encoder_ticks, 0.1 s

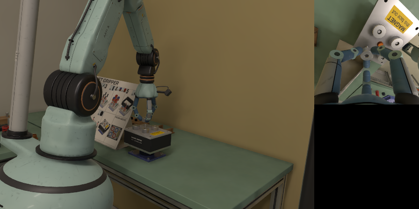R joints -18 16 117 -4 39 -159, 389 130 143, 1 0 -100, -100 -1 -1, 23, tips 0 -19 146, 17 10 146, -18 10 146. Torso joints 268. Base. Camera -477 -728 472, 72 66 -22, 68 -73 5
1843,2232,3377,1999,2488,238,23,0,-19,146,17,10,146,-18,10,146,268,0,0,2048

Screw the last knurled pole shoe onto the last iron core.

1845,2236,3378,1999,2483,236,9,0,-7,140,1,1,138,-3,1,138,268,0,0,2048
